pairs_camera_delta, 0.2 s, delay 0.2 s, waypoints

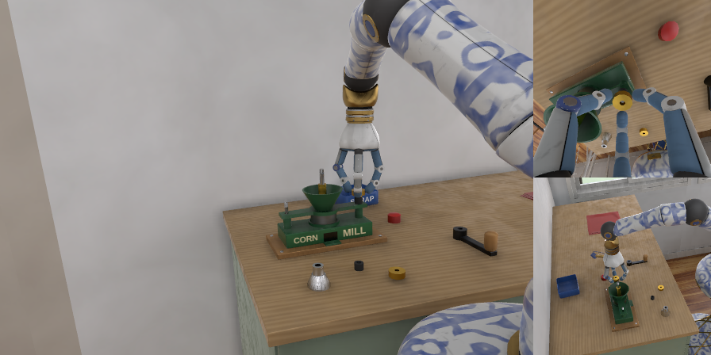R 207 24 921, 3 97 22, 72 13 -68, 35, tips 0 -25 147, 22 13 147, -22 13 146. Base. Camera 369, -8 -97 -23

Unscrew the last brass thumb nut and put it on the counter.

position x=+0 y=+3 z=+1 rotation rx=+0.8 ry=+29.2 rz=+6.6 grip=+1 thumb thumb_x=+0 thumb_y=+1 thumb_z=+0 index index_x=+0 index_y=+0 index_z=+0 middle middle_x=+0 middle_y=+0 middle_z=+0 | base forward=+0 left=+0 turn_left=+0.0
